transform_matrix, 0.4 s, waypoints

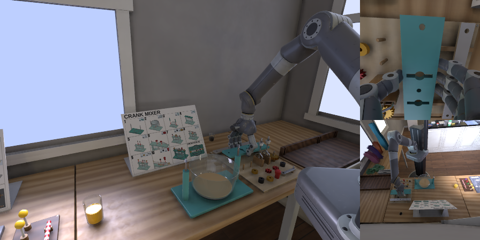R 631 193 866, 2 2 -100, 85 53 3, 62, tips 0 -44 175, 30 41 178, 0 41 178, -30 41 178. Base. Camera -318 446 1342, 94 8 -32, 9 -100 1
matrix: -0.528 0.849 0.023 0.631 0.849 0.528 0.017 0.193 0.002 0.028 -1.000 0.866; gripper: 0.062; thumb: 0.000 -0.044 0.175; index: 0.030 0.041 0.178; middle: 0.000 0.041 0.178; ring: -0.030 0.041 0.178
base: 0.000 0.000 0.000

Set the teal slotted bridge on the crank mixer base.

matrix: -0.529 0.848 0.025 0.582 0.848 0.529 0.008 0.230 -0.007 0.026 -1.000 0.970; gripper: 0.047; thumb: 0.000 -0.011 0.166; index: 0.030 0.023 0.174; middle: 0.000 0.023 0.174; ring: -0.030 0.022 0.174
